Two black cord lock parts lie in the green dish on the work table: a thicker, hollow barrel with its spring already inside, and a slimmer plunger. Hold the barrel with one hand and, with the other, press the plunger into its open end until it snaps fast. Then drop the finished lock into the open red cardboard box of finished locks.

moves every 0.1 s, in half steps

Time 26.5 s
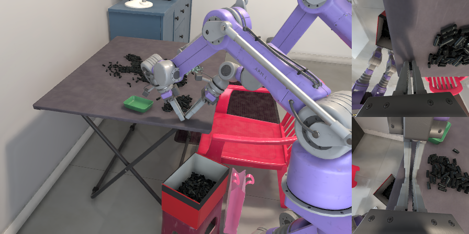C533 R518662504440580501504501600008e602537469 L515665504547588498505500600009e536554438

hold
hold
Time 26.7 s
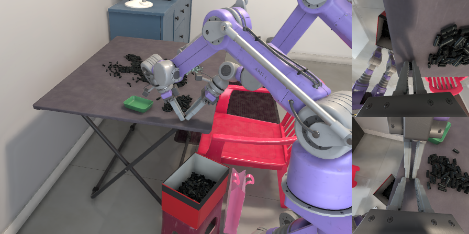C533 R518662504440580501504501600024e602537469 L515665504547588498505500600009e536554438

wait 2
R503494500 L497496500
R508490499 L494490501
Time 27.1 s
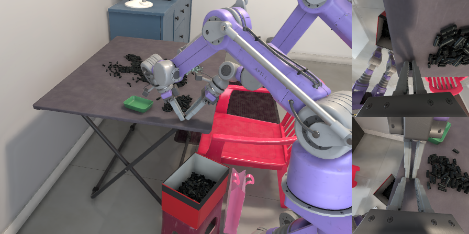C533 R518662504440580501504501600024e603536469 L515665504547588498505500600009e536554438

R516480500 L491482498502498501500
R524472502500500500506 L489476494
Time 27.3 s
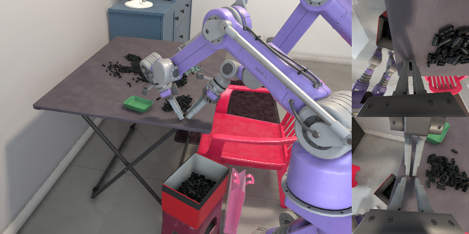C533 R519661504440580501504501600024e604534469 L514663504547588498505500600009e536553438

R537462509 L489472481502496504500
R550456517 L494474467505490507500
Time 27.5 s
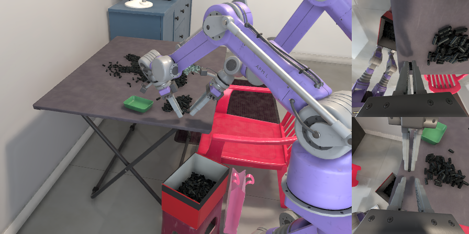C533 R522657504440580501504501600024e607531468 L512660503547588499504499600009e536549436

R561454529498500499500 L501480447508484512500
R570454538 L507488431510482513500
